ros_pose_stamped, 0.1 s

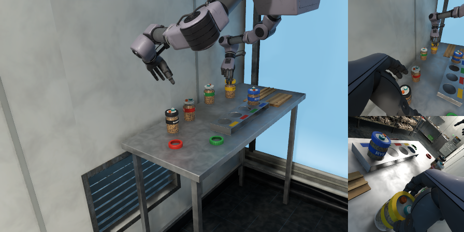R 463 -335 116, 0 -1 -100, -35 94 -1, 57, tips 14 11 124, 24 83 125, 5 83 125, -12 41 57, -27 38 53. L 352 331 322, -30 -40 -87, -77 64 -2, 86, tips 16 3 124, 25 -97 126, 5 -97 126, -15 -97 122, -38 -96 106. Base. Camera -513 1259 687, 63 -67 -39, -75 -66 -7
right_pose: {position: {x: 0.4626, y: -0.3354, z: 0.1161}, orientation: {x: 0.177, y: -0.984, z: 0.003, w: 0.000}}
right_gripper: {position: 0.0574}
right_thumb: {thumb_x: 0.0139, thumb_y: 0.0110, thumb_z: 0.1239}
right_index: {index_x: 0.0238, index_y: 0.0833, index_z: 0.1250}
right_middle: {middle_x: 0.0050, middle_y: 0.0835, middle_z: 0.1246}
right_ring: {ring_x: -0.0116, ring_y: 0.0411, ring_z: 0.0572}
right_little: {little_x: -0.0273, little_y: 0.0383, little_z: 0.0527}
left_pose: {position: {x: 0.3522, y: 0.3308, z: 0.3217}, orientation: {x: 0.409, y: -0.875, z: 0.119, w: 0.229}}
left_gripper: {position: 0.0858}
left_thumb: {thumb_x: 0.0155, thumb_y: 0.0035, thumb_z: 0.1243}
left_index: {index_x: 0.0251, index_y: -0.0975, index_z: 0.1258}
left_middle: {middle_x: 0.0050, middle_y: -0.0971, middle_z: 0.1257}
left_ring: {ring_x: -0.0153, ring_y: -0.0970, ring_z: 0.1218}
left_little: {little_x: -0.0383, little_y: -0.0956, little_z: 0.1065}
base: {forward: 0.0000, left: 0.0000, turn_left: 0.000}

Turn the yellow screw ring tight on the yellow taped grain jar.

right_pose: {position: {x: 0.4579, y: -0.3345, z: 0.1061}, orientation: {x: -0.040, y: -0.999, z: 0.002, w: 0.001}}
right_gripper: {position: 0.0428}
right_thumb: {thumb_x: 0.0183, thumb_y: 0.0514, thumb_z: 0.1132}
right_index: {index_x: 0.0218, index_y: 0.0613, index_z: 0.1221}
right_middle: {middle_x: 0.0050, middle_y: 0.0626, middle_z: 0.1200}
right_ring: {ring_x: -0.0114, ring_y: 0.0411, ring_z: 0.0571}
right_little: {little_x: -0.0273, little_y: 0.0391, little_z: 0.0510}
left_pose: {position: {x: 0.3511, y: 0.3314, z: 0.3218}, orientation: {x: 0.409, y: -0.875, z: 0.119, w: 0.229}}
left_gripper: {position: 0.0862}
left_thumb: {thumb_x: 0.0154, thumb_y: 0.0035, thumb_z: 0.1243}
left_index: {index_x: 0.0251, index_y: -0.0981, index_z: 0.1257}
left_middle: {middle_x: 0.0050, middle_y: -0.0973, middle_z: 0.1257}
left_ring: {ring_x: -0.0152, ring_y: -0.0972, ring_z: 0.1217}
left_little: {little_x: -0.0381, little_y: -0.0949, little_z: 0.1066}
